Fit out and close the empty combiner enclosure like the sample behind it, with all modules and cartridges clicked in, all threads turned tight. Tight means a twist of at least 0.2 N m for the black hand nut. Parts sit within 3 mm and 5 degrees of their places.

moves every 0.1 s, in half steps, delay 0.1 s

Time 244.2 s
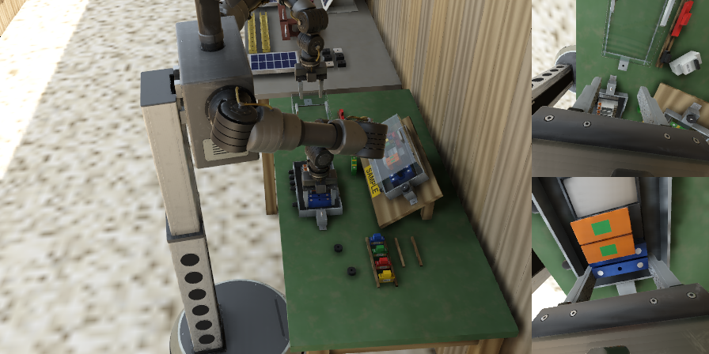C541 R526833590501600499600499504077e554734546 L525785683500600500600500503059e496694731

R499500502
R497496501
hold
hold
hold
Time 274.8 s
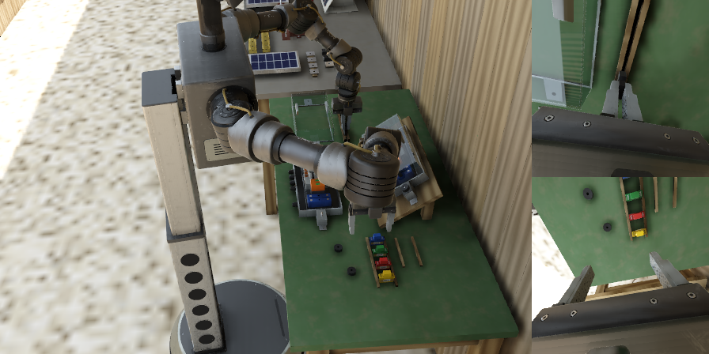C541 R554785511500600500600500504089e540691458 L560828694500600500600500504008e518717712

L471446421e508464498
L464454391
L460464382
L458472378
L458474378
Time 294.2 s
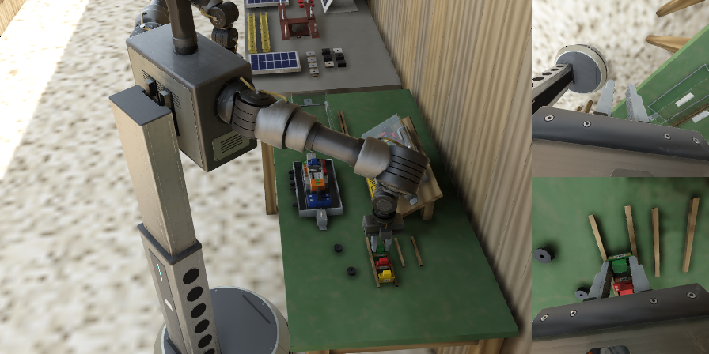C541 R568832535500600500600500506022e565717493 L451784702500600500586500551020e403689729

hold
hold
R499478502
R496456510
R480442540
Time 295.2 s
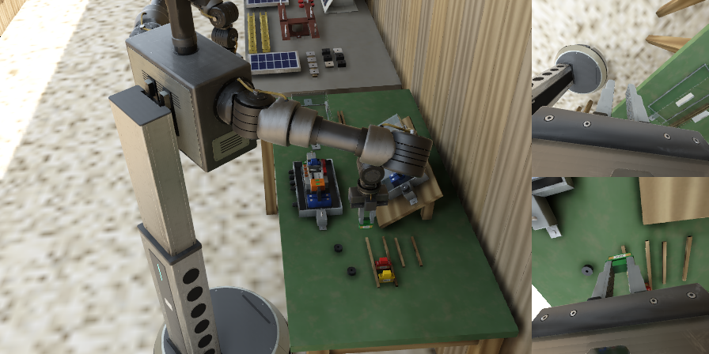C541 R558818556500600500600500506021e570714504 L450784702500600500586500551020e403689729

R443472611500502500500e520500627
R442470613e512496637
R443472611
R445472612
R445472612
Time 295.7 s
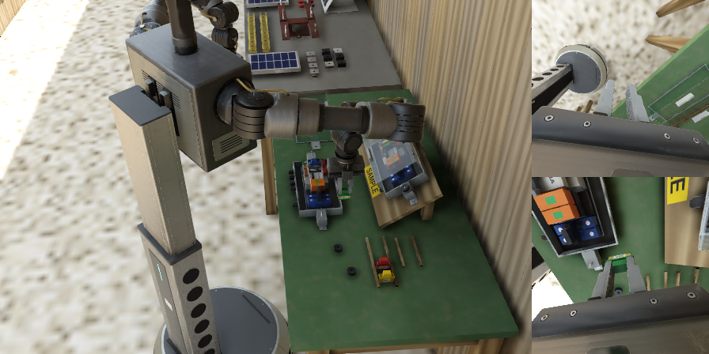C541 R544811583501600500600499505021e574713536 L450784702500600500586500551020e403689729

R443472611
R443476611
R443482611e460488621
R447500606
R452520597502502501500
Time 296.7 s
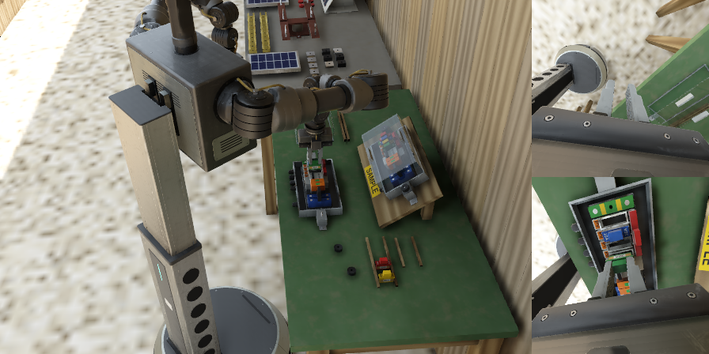C541 R524813622500600500600500504021e560718581 L451784702500600500586500551020e403689729

hold
hold
R502502501498498499500
R502506501497498501500
R503512499
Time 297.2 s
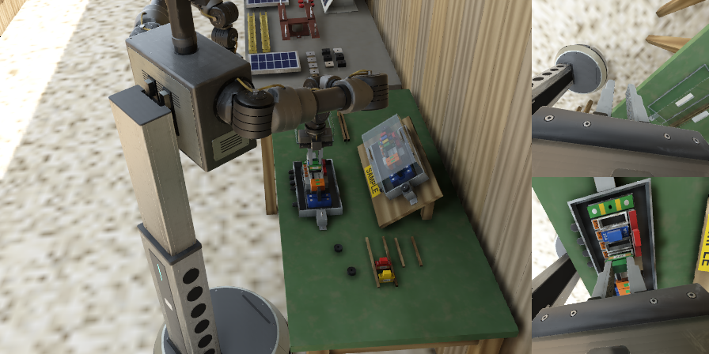C541 R525814622500600500600500504021e560718580 L450784702500600500586500551020e403689729

R501518498
R499514497
R499508497
R498510499
R500516500
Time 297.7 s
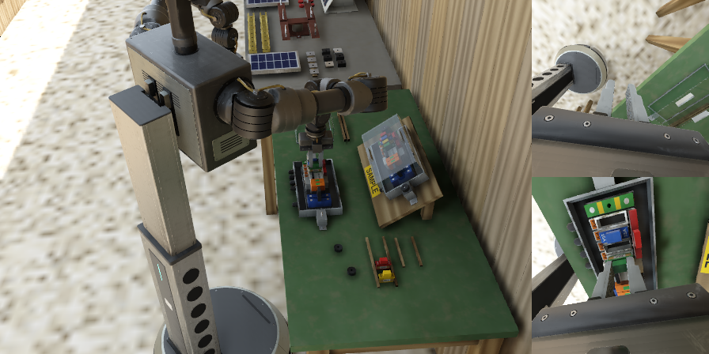C541 R525817622500600499600500505021e559720581 L450784702500600500586500551020e403689729

R500512500
hold
R500500500
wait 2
R500508500
R500516500
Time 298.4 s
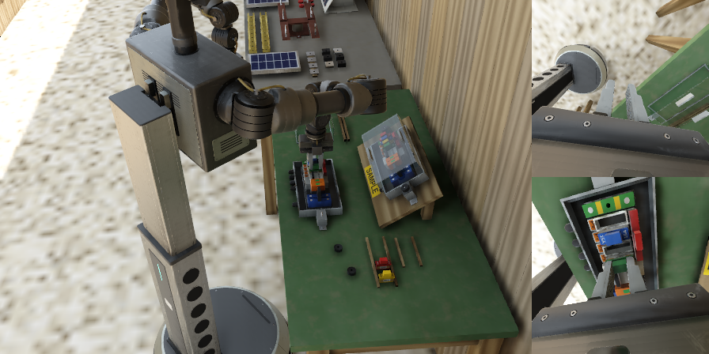C541 R525819622500600499600500505021e559721581 L450784702500600500586500551020e403689729

R500518500
R500510500
hold
R500500500500500500510
R500500500500500500509
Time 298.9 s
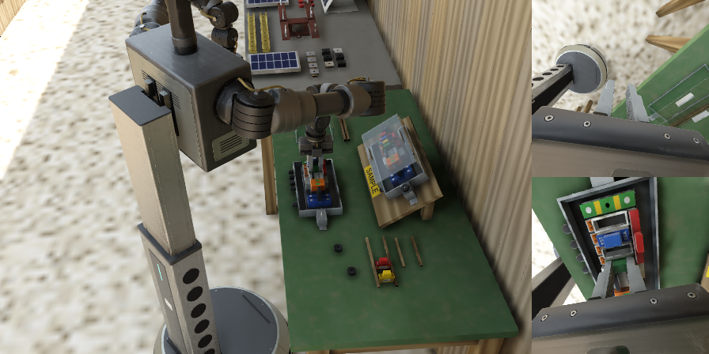C541 R525821622500600499600500505021e558723581 L450784702500600500586500551020e403689729

hold
hold
R498496499500500500506
R498474499
R502452492
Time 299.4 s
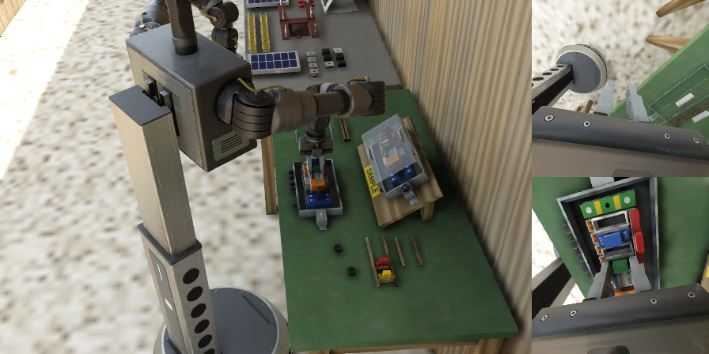C541 R525821622500600499600500505031e558723581 L450784702500600500586500551020e403689729

R519448458
R536462419
R550484388
R555500376
R555510372e542492371
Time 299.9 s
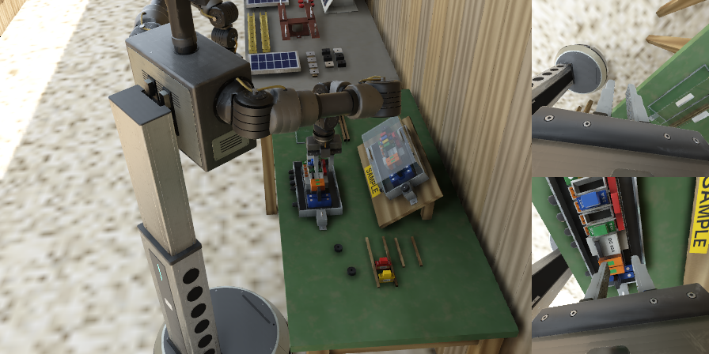C541 R532812606500600500600500505036e566716568 L450784702500600500586500551020e403689729

R554510374
R551508379
R551510379
R554510374500502500500
R554510374
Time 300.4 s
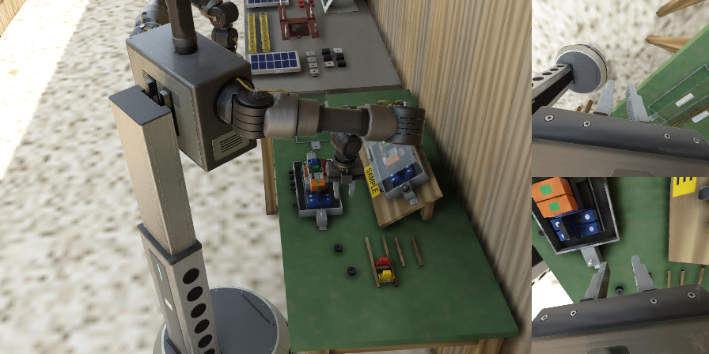C541 R545814575500600499600500505036e574715534 L450785702500600500586500551020e403689729

R554510374e479484355
R553510375e469480363
R555510376
R554510378
R550514381
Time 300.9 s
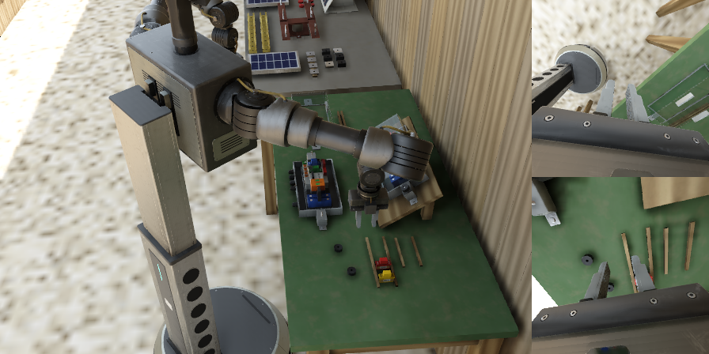C541 R559817544500600500600500504036e568711498 L451784702500600500586500551020e403689729

R548518388
R535526416
R523530448501500498500
R511520479
R504508493
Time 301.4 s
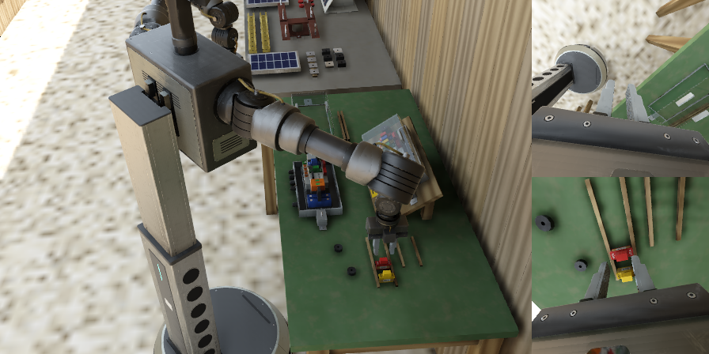C541 R568822523500600500600500504036e558710479 L451784702500600500586500551020e403689729

hold
hold
hold
R501522503
R500542504
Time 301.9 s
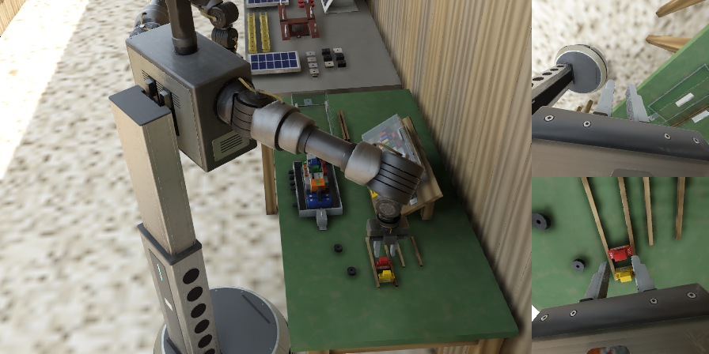C541 R568823522500600500600500504036e558710479 L450784702500600500586500551020e403689729

R498550503
R499540502500500500464e513514525
R500524500e508510517
hold
hold
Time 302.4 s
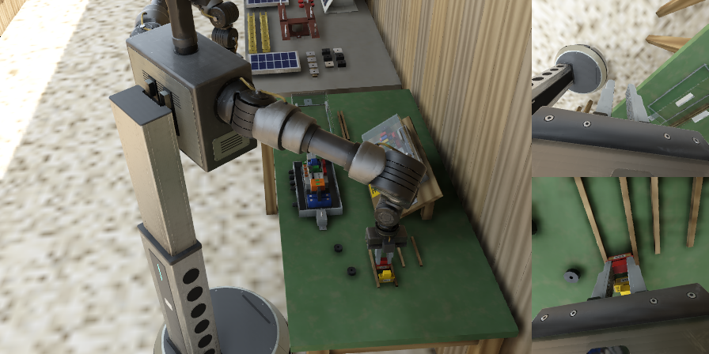C541 R568832523500600500600500504021e561714484 L451784702500600500586500551020e403689729

hold
hold
R499476502
R496450510
R482436548
R464444588
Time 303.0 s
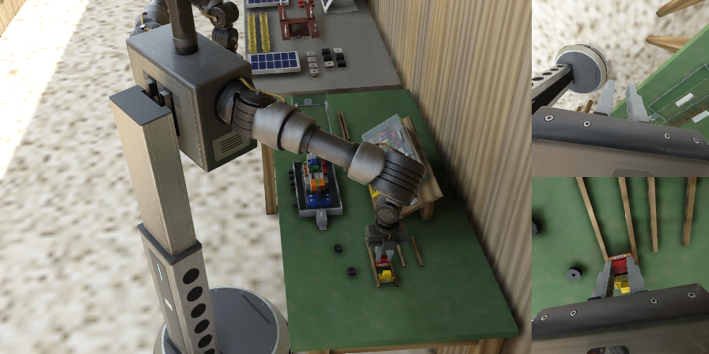C541 R568828524500600501600500504021e560712482 L451784702500600500586500551020e403690729

R455458618
R452468628e551504609
R451476629e551502628
R451476629e543504639
R448476630
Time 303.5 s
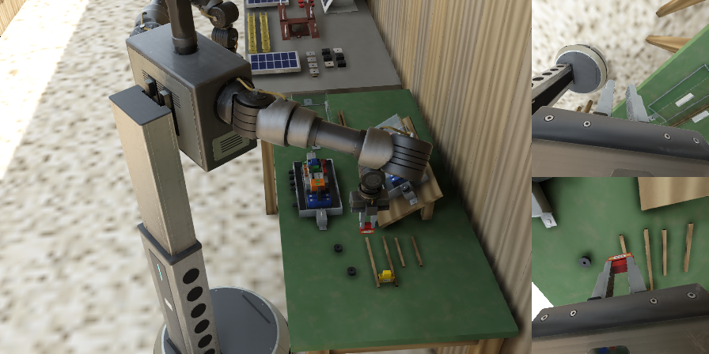C541 R558817550500600500600500504021e569712501 L451784702500600500586500551020e403689729

R449474628
R449476628
R450476631
R451476629
R451476629e480490643
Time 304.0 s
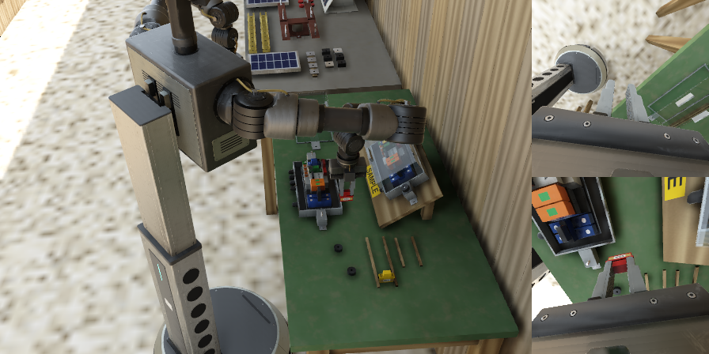C541 R545811582500600500600500504021e574713537 L450784702500600500586500551020e403689729

R452476628e470484641
R451476629
R449478628
R449484628
R451500625
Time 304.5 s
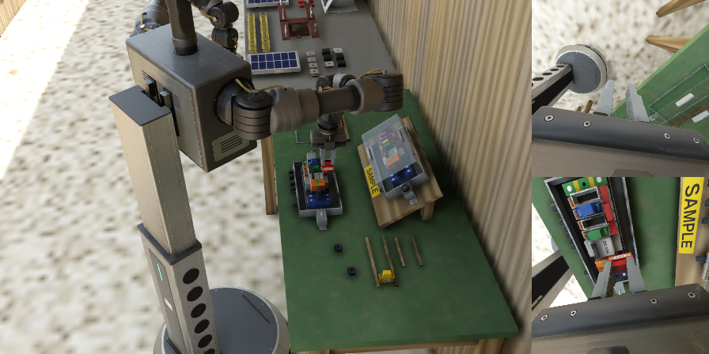C541 R533806614500600500600500504021e566711571 L450784702500600500586500551020e403690729

R456518616
R471540578
R487550537
R499538506
hold
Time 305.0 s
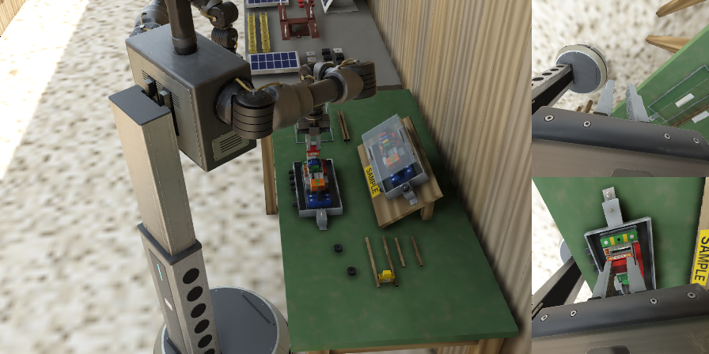C541 R524811638500600499600500504021e553716591 L450785703500600500586500551020e403690729

hold
hold
hold
R500502500
R502506501500498500500
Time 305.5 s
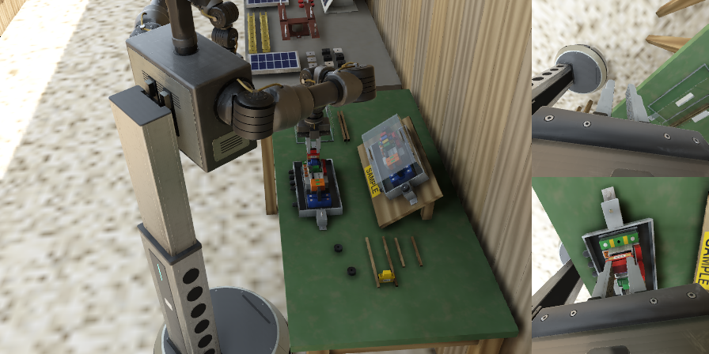C541 R524813637500600500600500504021e552717591 L450784702500600500586500551020e403690729

R503514499
R501518498
R499514497
R499508497
R498510499
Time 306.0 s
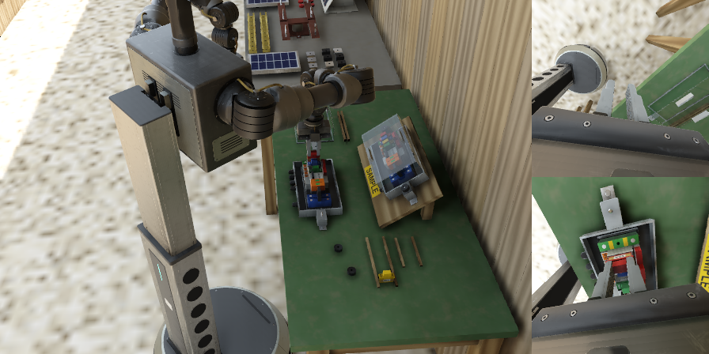C541 R524816637500600500600500505021e552719591 L451784702500600500586500551020e403690729

R500516500
R500512500
hold
R500500500
hold
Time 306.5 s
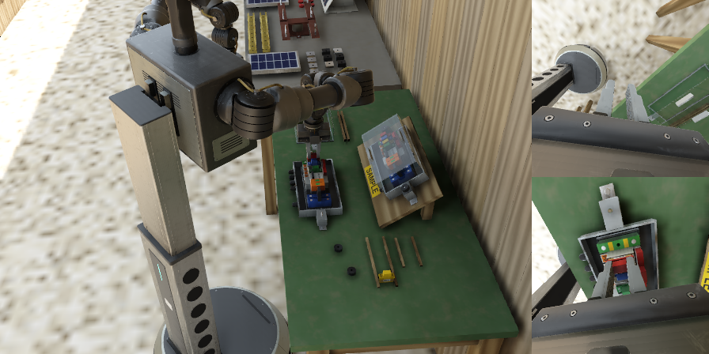C541 R524819637500600500600500505021e551721591 L451784702500600500586500551020e403690729

hold
R500508500
R500516500
R500518500
R500512500
R500502500
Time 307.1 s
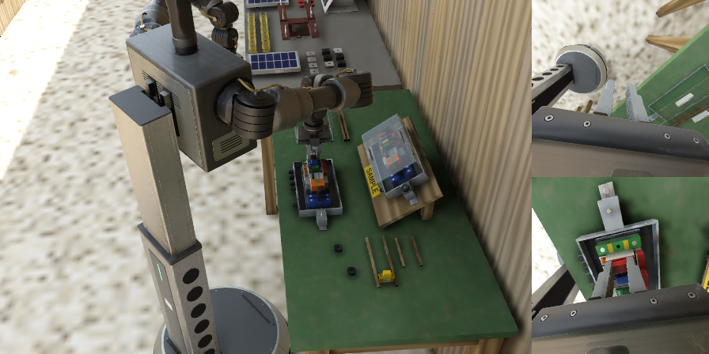C541 R524821637500600500600500505021e551722591 L450784702500600500586500551020e403690729

R500500500498500499510
R500500500498500499509
hold
hold
R500494500502500501506
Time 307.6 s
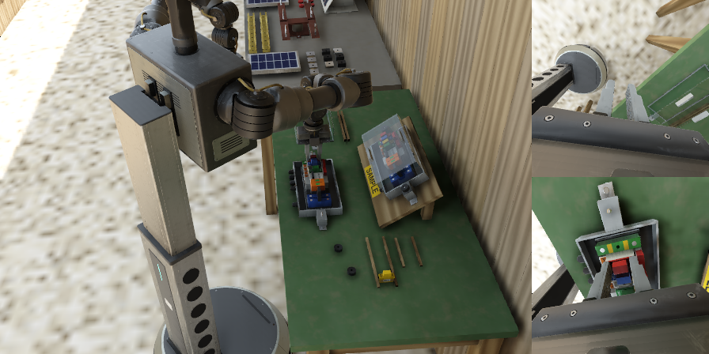C541 R524821637501600499600499505030e550722592 L451784702500600500586500551020e403690729

R500474500
R502454492
R515450457
R529462415
R541480387e564480408
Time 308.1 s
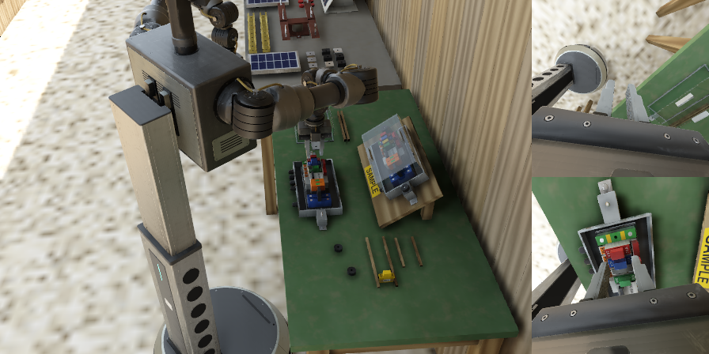C541 R526813633500600500600500505036e554718589 L450785702500600500586500551020e403690729

R545496373e561484397
R546506368e555492388
R545508370
R543508374
R543508374
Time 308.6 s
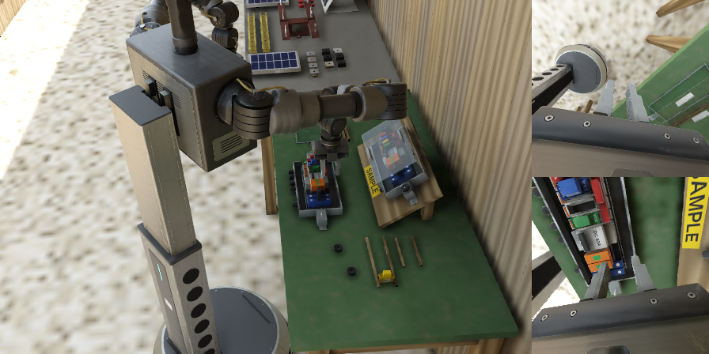C541 R537813602500600500600500505036e569714563 L451784702500600500586500551020e403689729

R544508372
R546510371
R545510373
R545508373e492488357
R544508372e481484355
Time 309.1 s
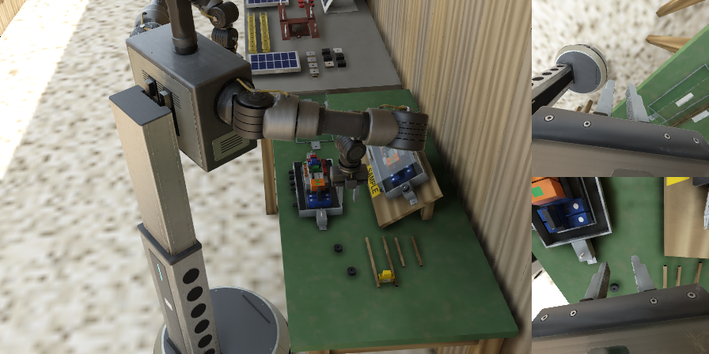C541 R548815570500600500600500505036e574714528 L451784702500600500586500551020e403689729

R544506372e470482355
R544508372e458486362
R544508372e450484368
R544508372500502500500e443482378
R545508373
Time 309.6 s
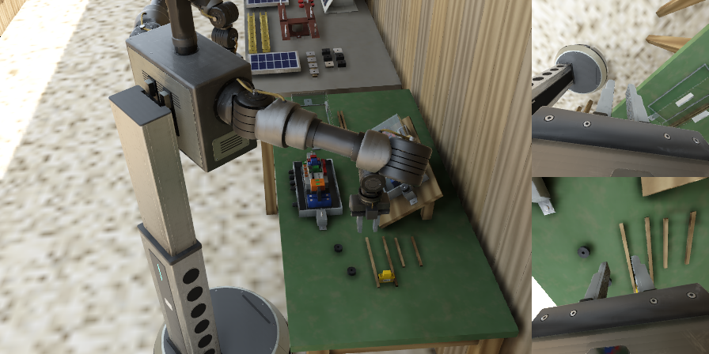C541 R559817538500600500600500505036e566710493 L451784702500600500586500551020e403690729

R545512377
R540518386
R530524413
R519528446
R509520477
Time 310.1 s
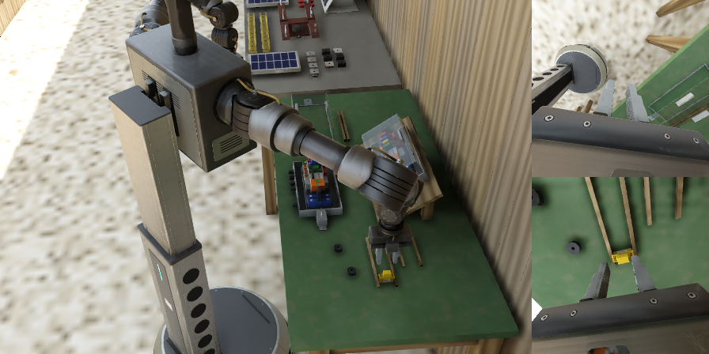C541 R569821512500600501600500504036e553708471 L450784702500600500586500551020e403690729

R504510493
hold
hold
hold
hold
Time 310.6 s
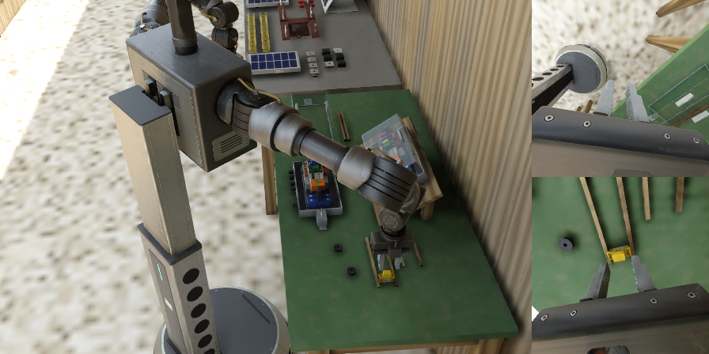C541 R569823510500600500600500504036e552708471 L450784702500600500586500551020e403690729

R496520502
R493540503
R494548501
R500540500500498500464
R500524500
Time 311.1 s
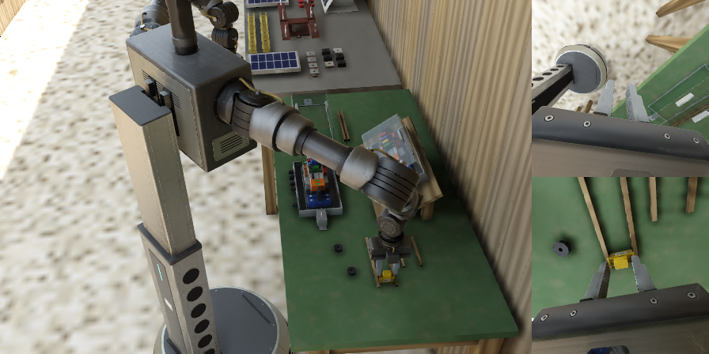C541 R569830511500600500600500504036e555711474 L451784702500600500586500551020e403690729

hold
hold
hold
hold
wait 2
R500474504
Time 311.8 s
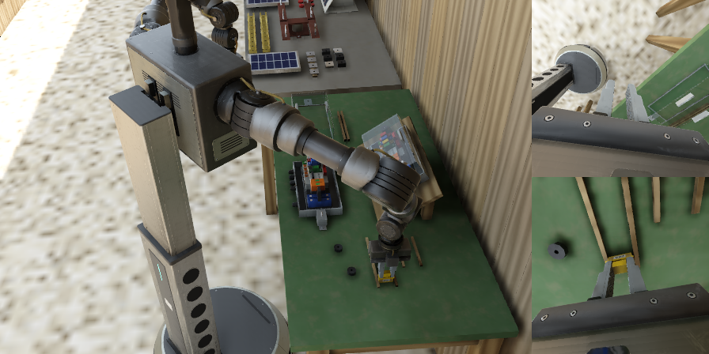C541 R568832510500600500600500505021e556712476 L451784702500600500586500551020e403690729

R495448516
R479438553
R464448593
R455462623
R454470632
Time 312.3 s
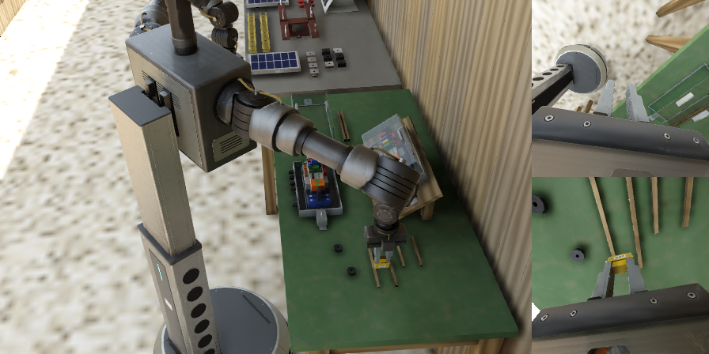C541 R565822520500600501600500505021e556710476 L450784702500600500586500551020e403690729

R453476633
R451476629500502500500
R448476630e552512637
R450476631e544508649
R450476631e535502658
